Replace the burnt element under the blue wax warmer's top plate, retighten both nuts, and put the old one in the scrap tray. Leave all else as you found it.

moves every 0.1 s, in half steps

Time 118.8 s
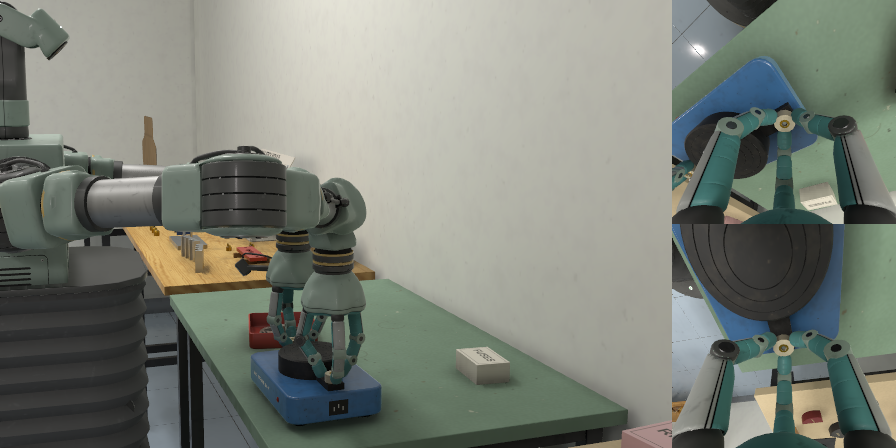C509 R503601552500600500593500464021t500481647i516507647m483511647e476528489 L487601595500600500471500596020t500518647i514491647m484491647e454544657

R497498500500636500500t500512495i487494492m513492493 L498496501500646500500t500486494i484511490m516508491
R496496501500636500500t500511495i485494492m514491492 L498496501500648500500
R496496501500636500500t500512494i484494491m515490491 L498496501500648500500
R496496501500636500500 L498496501500648500500
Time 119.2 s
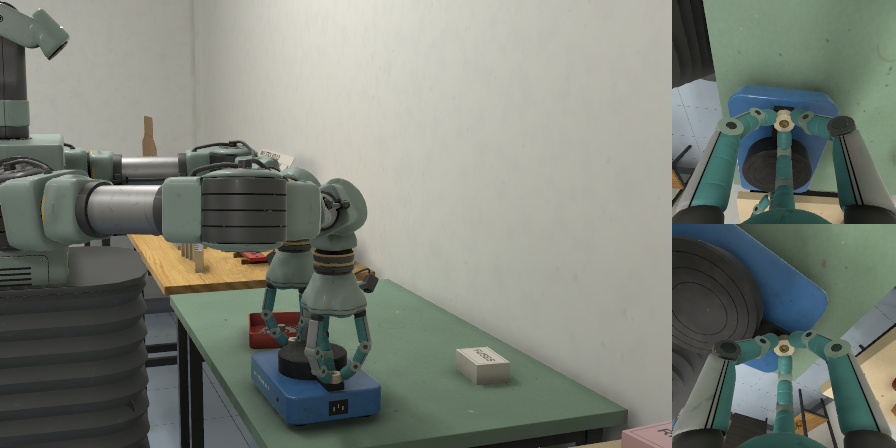C509 R503601552500600500537500407018t500484646i515506646m485511646e476532488 L487601595500600500556500583018t500517646i514490647m485492646e454537657

R496496501502636499500 L498496501500648500500i485512490e499478498
R496496501502636499500t500511495 L497496500500648500500
R496496501500636500500 L497496500500648500500
R497496502500636500500 L497496500500648500500
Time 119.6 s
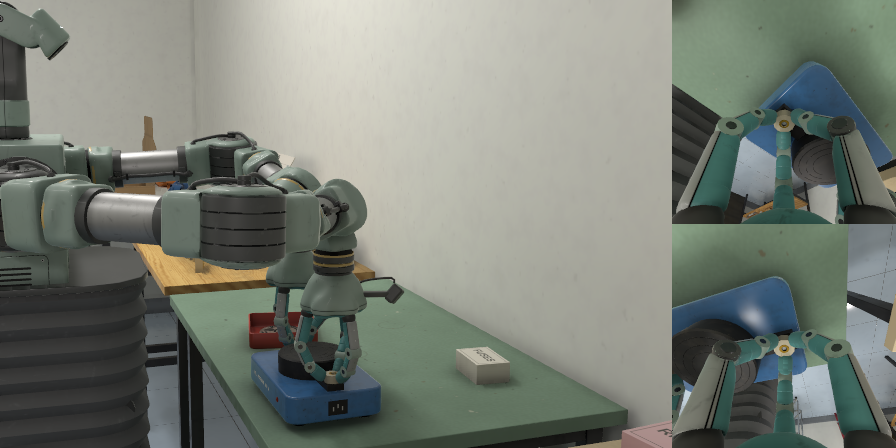C509 R503601552500600500447500415018t500484646i515506646m485511646e475536487 L487601595500600500600500497018t500517646i514491647m485491646e454532657

R495494503500638500500 L497496500500648500500
R495496503500638500500 L497496500500648500500
R495496503500636500500i483495491m514489492 L497496500499648498500i485513490
R495496503500636500500 L496496501499648498500
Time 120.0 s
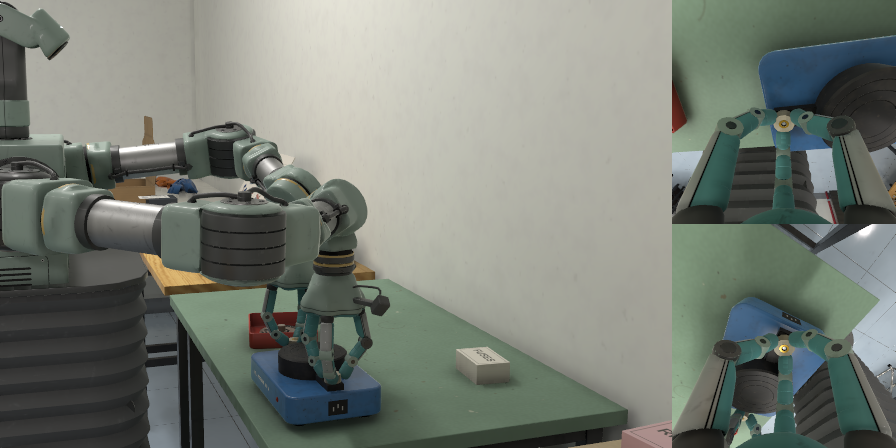C509 R503601552500600500402500482018t500484646i516506646m485511646e475540487 L487601595500600500560500420018t500517646i514491647m486491646e454527656

R496494505500636500500 L496496501500648500500
R496494505500636500500 L497496500500648500500
R498496504500632500500t500512494i481498491m510487492 L497496500500644500500
R498496504499614498500 L496496501498624501500
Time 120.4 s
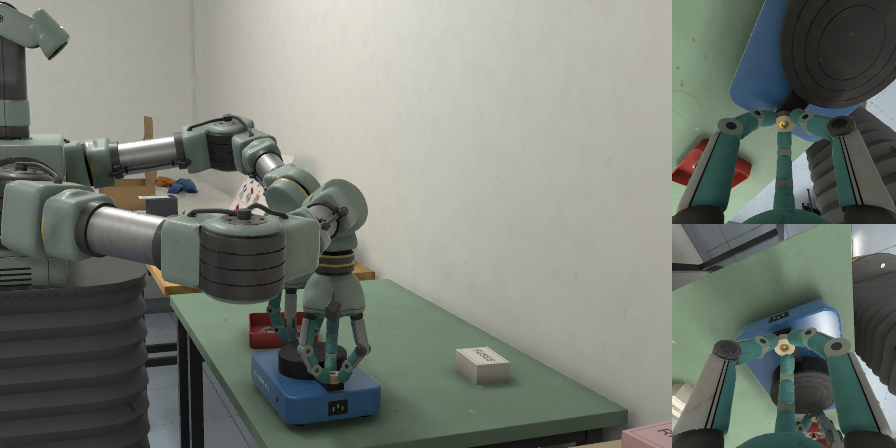C509 R503601552499600500419499559018t500484646i517504646m487512645e475545487 L487601595500600500476500403018t500517646i513490647m484492646e454524655

R498496504499590498500i480500492m509486493 L496494501500596500500t500488494i487515490
R498494504499554498500 L496496501500558500500
R498494504500526500500 L496496501500528500500
Ri480501491m510485492 Li487516490m517507491
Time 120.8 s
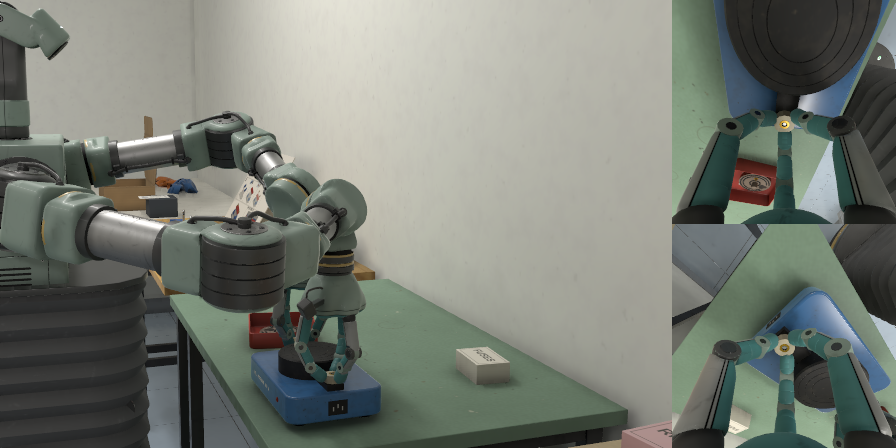C509 R502601552500600500442500582018t500484646i517504646m487512646e475547487 L487601595500600500444500417018t500517646i513490646m484492646e453522654

hold
hold
Rt501512494i479502491m509484492 L496494501500520500500
L496494501500542500500i488517490m517506491
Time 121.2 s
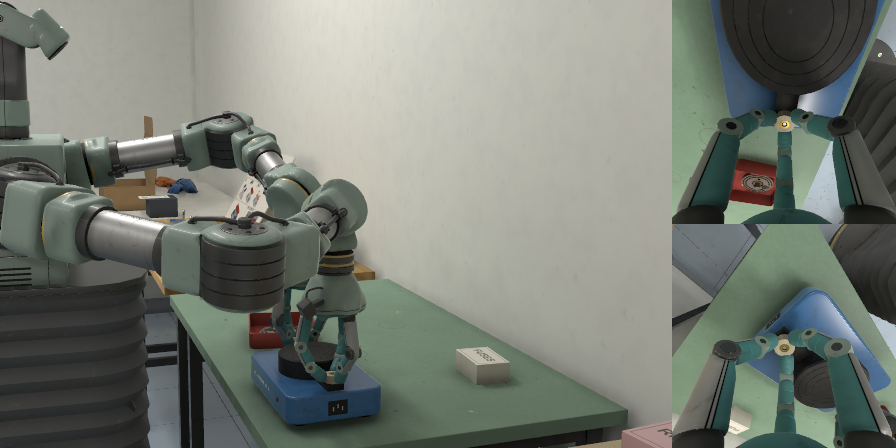C509 R502601552499600500442500582018t500484646i517505646m487512646e475547487 L487601595500600500440500420018t500517646i513490646m484492646e453522654

L494496499500568500500
Rt501512494i479503491 L494496499500578500500
L496494501500562500500
L496494501500536500500i489518490m518504491
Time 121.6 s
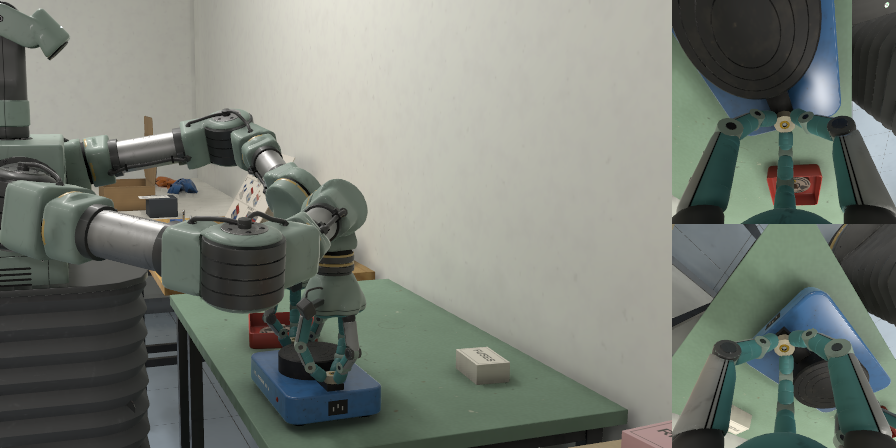C509 R502601552499600500442500582018t500484646i516506646m486511646e475547487 L487601595500600500414500450018t500517646i513489646m483493646e453521653

hold
hold
Rt501512495m509483492 L495496503i488513491m521503490
Rt501512495
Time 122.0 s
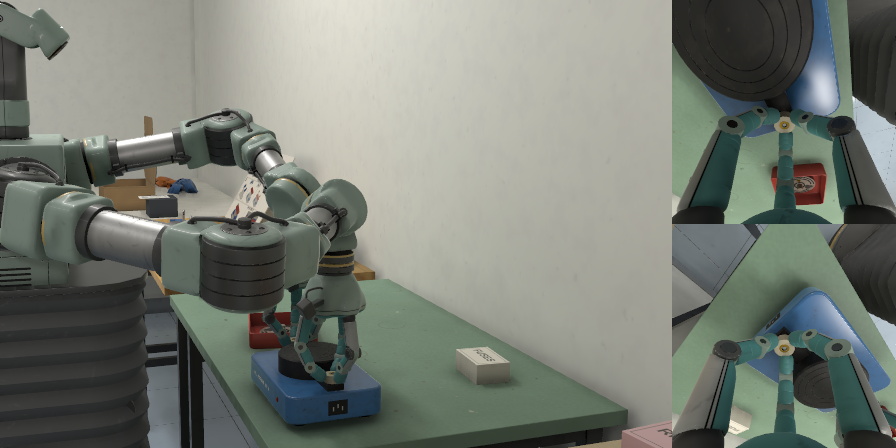C509 R502601551499600500442500582018t500484646i516506646m486511646e475547487 L487601595500600500412500452018t500516646i514494646m483493646e453521653

Rt501512494 Li488511492
Rt501509496i485498494m509491495 Lt500491496i491509494m516502493
Rt500503498i494501498m503496498 L495494503t500497499i497503498m506501498
R499490506t500499500i501500500m499500500 L495490503t500501500i501500500m499500500
R499482506t500498500i501502500m498500500 L495482503t500502500i502499500m498499500
R498472504t500497500i502503500m497501500 L497472502t500503500i502499500m497498500
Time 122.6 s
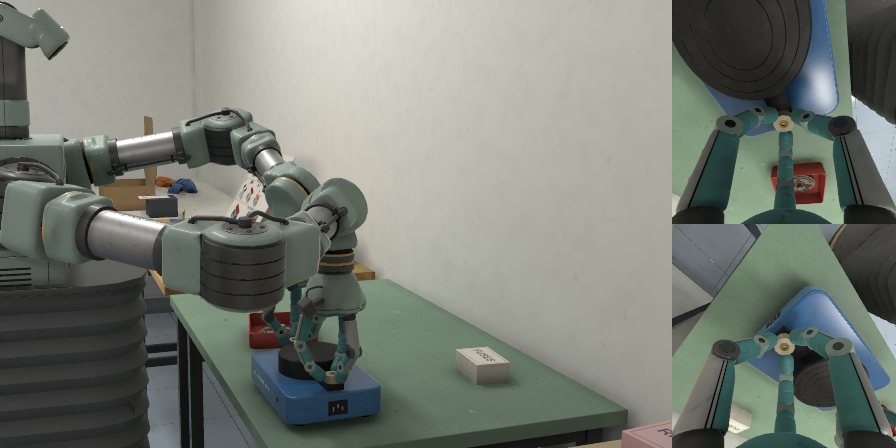C509 R503600552500600500442500582022t500482647i519506647m485512646e475547488 L487600595500600500412500452022t500518647i517493647m481492647e453520653

R497458502t500496500i502503500m496502500 L497458502t500504500i503499500m497498500
R494448499500500497500t500487500i509507500m488505500 L495444503499500498500t500512500i510493500m491493500
R495432489500500493500t500482500i514510500m484507500 L486430515499500491500t500518500i515490500m487490500e484462529
R491422477500500486500i512510500m487505501 L472420530497500485500i513490500
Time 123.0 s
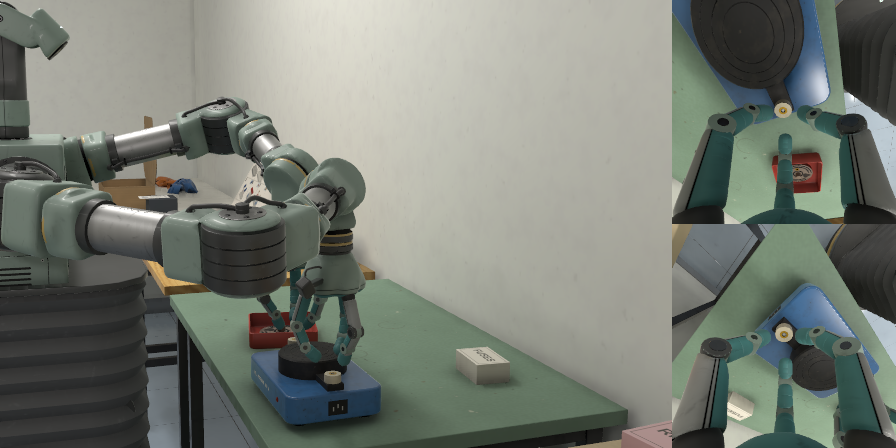C509 R502592552501600500442501582041t500471646i525512646m476516646e475542487 L487592596501600500412501452041t500529647i524488646m474487647e451515655

R485420462500500476500 L459420549494500475500
R481424449501500470500m496501500 L449424560493500469500
R480428443500500466500 L443430565493500466500m499499500
R482432444499500467500 L445436561494500467500
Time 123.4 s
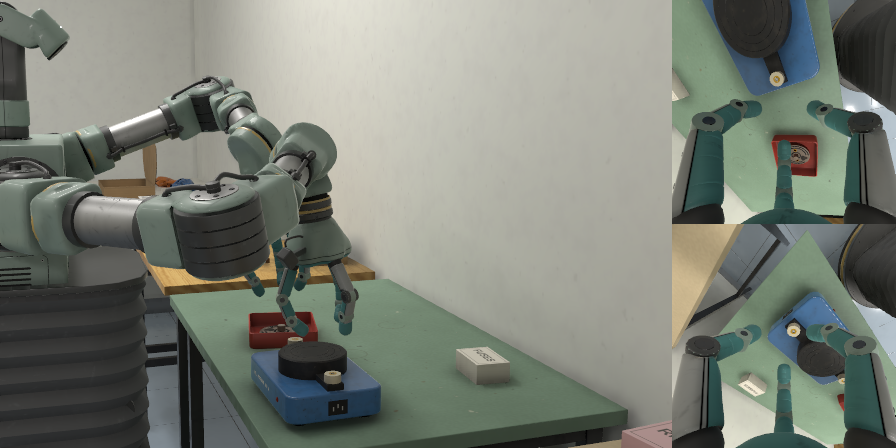C509 R501579543518598500443510582059t500462646i533519646m468519646e469535478 L479578605519598496413515452059t500538647i532481646m467481647e443505671

R484442450499500471500 L453446555495500472500
R487452458500500476500 L462456546495500476500
R490464468500500483500 L473466534496500483500
R493474480501500487500 L479476522498500490500
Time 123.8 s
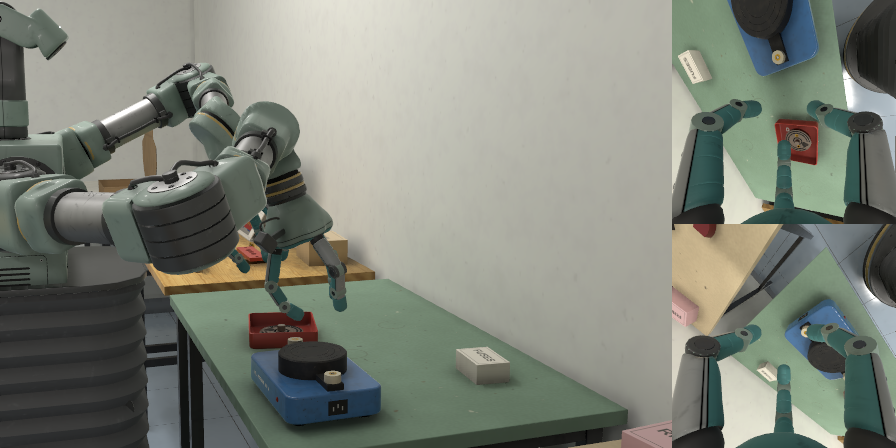C509 R499570535533594500446519582059t500462646i533519646m467519646e462532470 L473570613534594493417527451060t500538647i532481646m467481647e433499683

R495484489500500493500 L488486511
L495494506500500497500
hold
L497498502
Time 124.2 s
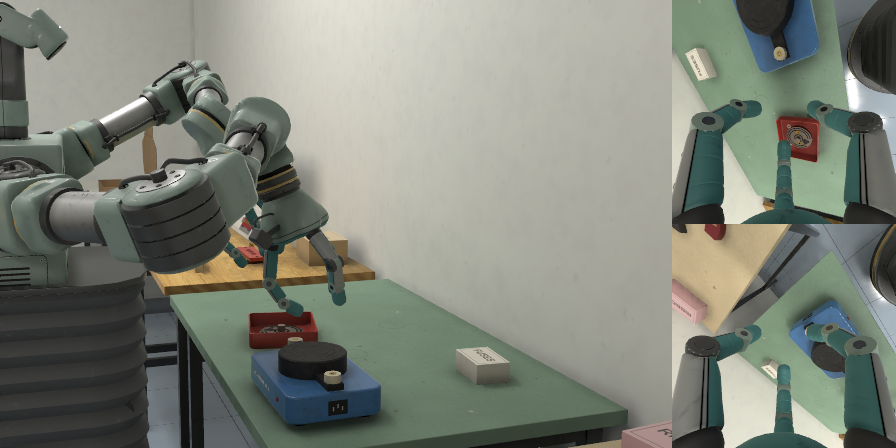C509 R499568534536593501446521582059t500462646i533519646m467519646e460532468 L472568614536593493417529451060t500538647i532481646m467481647e432498685

hold
hold
hold
hold
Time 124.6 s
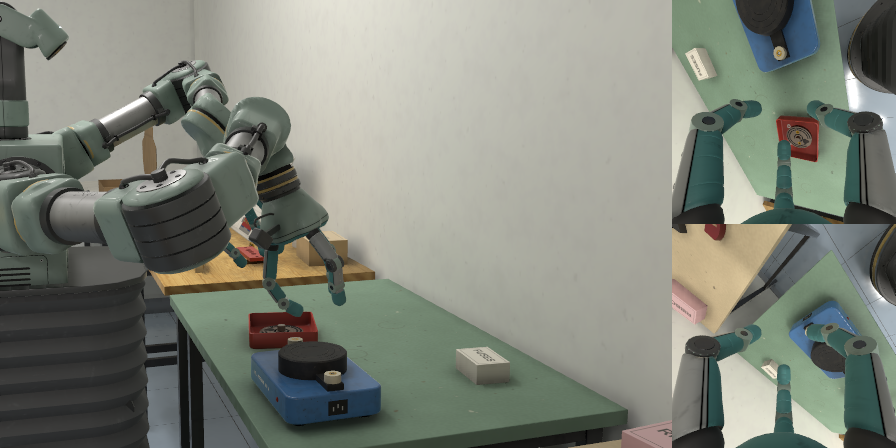C509 R499568534536593500446521582059t500462646i533519646m467519646e460532468 L471568615537593493417529451060t500538647i532481646m467481647e432498685

R497496502
hold
hold
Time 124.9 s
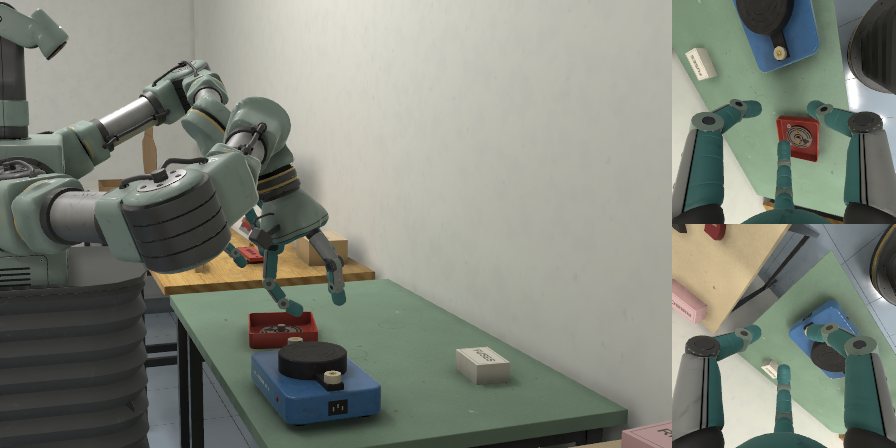C509 R499568534536593500446521582059t500462646i533519646m467519646e461532468 L472568615537593493417529451060t500538647i532481646m467481647e432498685

hold
R497498502
done
